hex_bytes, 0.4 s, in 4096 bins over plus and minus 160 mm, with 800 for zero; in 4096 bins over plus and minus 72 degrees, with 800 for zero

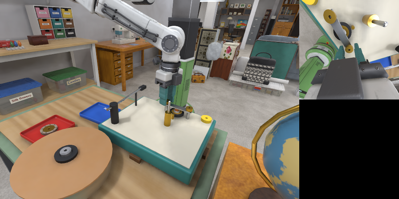R 78 289 536, 0 100 0, -75 0 -67, 33. Base. Camera 1208, 2 47 88, 100 -4 0

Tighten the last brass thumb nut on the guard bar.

7F9801807800803BC9FF4800800800
